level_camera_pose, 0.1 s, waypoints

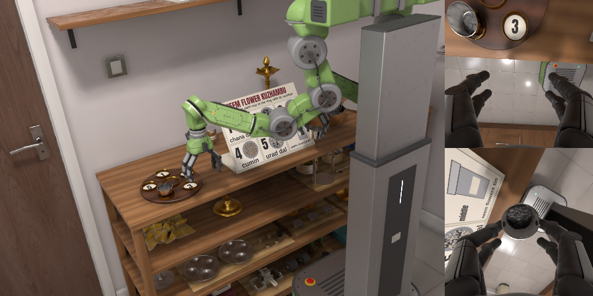R 314 763 1612, 0 100 0, 86 0 -52, 50, tips 18 -30 146, 18 36 148, -18 41 147, -18 -41 147. L -143 761 1339, 0 100 -1, 85 1 53, 99, tips 18 58 147, 18 -58 147, -18 -58 146, -18 58 146. Base. Camera 883, -4 45 89, 100 9 0
R579691653500600500586500448050t500500500i500500500m500500500r500500500 L464690585500600499585501553099t500500500i500500500m500500500r500500500 B500500500

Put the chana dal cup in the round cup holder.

R579691653500600500585500448035t500510498i500486498 L464691585500600500585500552099 B503568499
